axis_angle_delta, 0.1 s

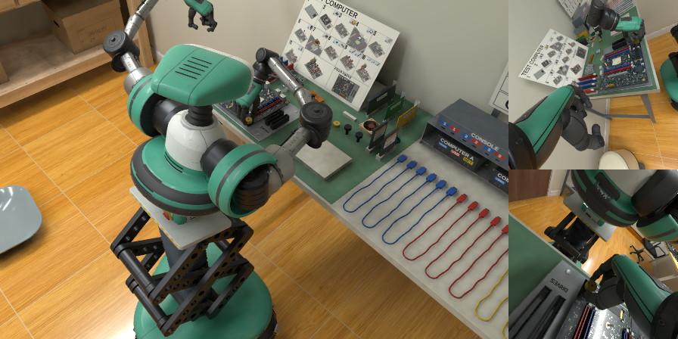R 365 124 886, 0 0 -100, -100 -8 0, 9, tips 15 30 125, 15 65 126, 6 43 74, -10 40 66, -21 39 59. L 458 498 1022, 0 0 -100, -50 87 0, 22, tips 17 -21 106, 17 -72 108, 6 -44 74, -10 -41 66, -21 -39 59. Base. Camera -407 -819 1964, 43 51 -74, 76 -65 -1

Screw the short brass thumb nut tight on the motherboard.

right position: 0.3 -0.1 0.0; rotation: 0.00 -0.03 -1.00 21.5; gripper: 0.0; thumb: 0.1 1.5 -0.4; index: 0.2 -1.9 -0.6; middle: 0.0 0.0 -0.3; ring: 0.0 0.0 -0.3; little: 0.0 0.0 -0.3
left position: 0.0 0.0 0.0; gripper: 2.2; thumb: 0.0 0.0 0.0; middle: 0.0 0.1 0.0; ring: 0.0 0.0 -0.1; little: -0.1 0.0 0.0
base: 0.0 0.0 0.0
